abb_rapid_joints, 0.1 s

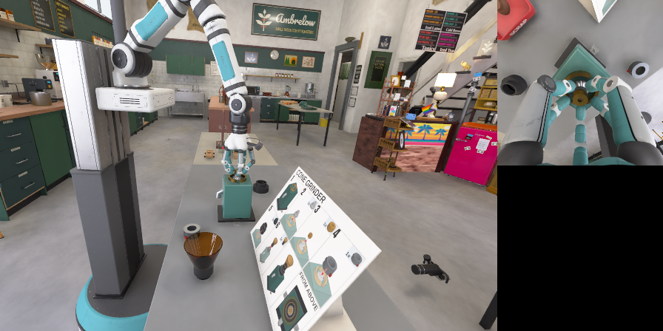R joints 21 43 114 0 23 166, 497 -163 198, 0 0 -100, -99 13 0, 37, tips 0 -26 146, 26 -8 146, 16 22 146, -14 22 147, -24 -9 147. Torso joints 871. Base. Camera 497 -1013 521, 5 94 -33, 100 -3 6
MoveAbsJ [20.7,43.3,113.7,0.5,22.7,166.2], vmax, fine, tool0;
g_MoveTo 36.9;
Set_thumb [0.0,-26.3,146.3];
Set_index [25.6,-7.8,146.2];
Set_middle [15.8,21.9,146.3];
Set_ring [-14.4,21.6,146.6];
Set_little [-24.0,-9.3,146.6];
Set_torso [870.7];
Set_base [0.0,0.0,0.0];

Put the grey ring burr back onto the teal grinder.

MoveAbsJ [20.7,41.7,114.3,0.5,23.7,166.2], vmax, fine, tool0;
g_MoveTo 36.3;
Set_thumb [0.0,-26.1,146.4];
Set_index [24.5,-7.9,146.6];
Set_middle [15.2,21.4,146.4];
Set_ring [-14.8,21.4,146.9];
Set_little [-24.4,-8.9,146.9];
Set_base [-0.1,-0.1,0.0];
